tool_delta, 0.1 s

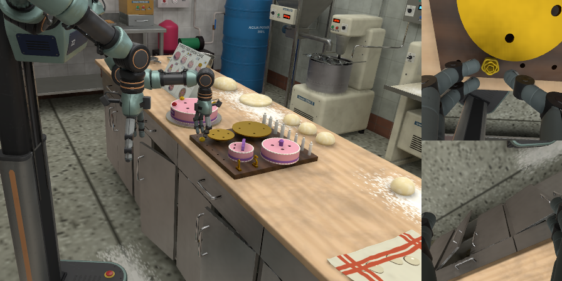R -180 460 967, 0 100 0, 0 0 100, 126, tips 0 -75 146, 12 74 147, -12 74 147. L 5 664 1541, 0 100 2, 47 2 -88, 27, tips 0 23 145, 12 -21 146, -12 -21 147. Base. Camera 727, 2 41 91, 100 -6 0

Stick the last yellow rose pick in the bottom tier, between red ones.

R500500500500500500500 L500500519500500500501t500500500i500500500m500500500 B500500500
